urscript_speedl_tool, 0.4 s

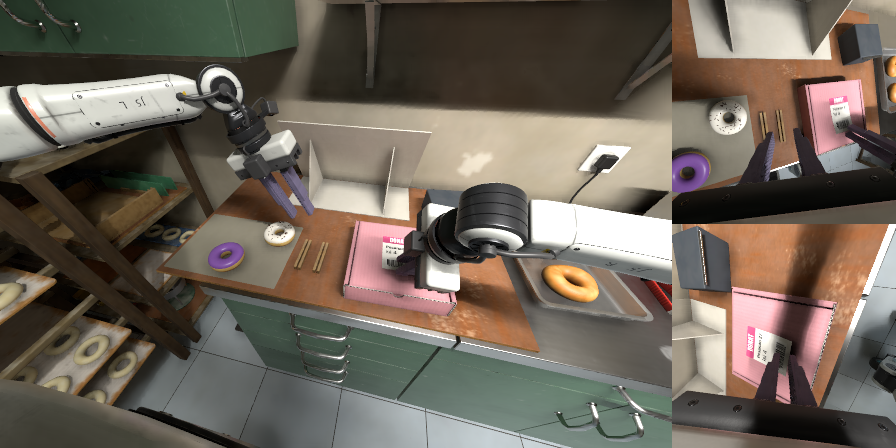R 144 387 298, -8 89 44, -17 43 -89, 16. L -81 317 400, 37 93 3, 91 -36 -19, 35. Base. Head 16 42. Camera 482, 0 67 74, 100 0 0

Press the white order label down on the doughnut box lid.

speedl(in_tool([-0.009, 0.009, -0.047, -0.20, -0.01, 0.04]), a=5) # right
rq_move(223) # right
speedl(in_tool([0.000, 0.000, 0.000, 0.00, 0.00, 0.00]), a=5) # left
rq_move(185) # left
set_base([0.000, 0.000, 0.000])
set_head([0.00, 0.00])
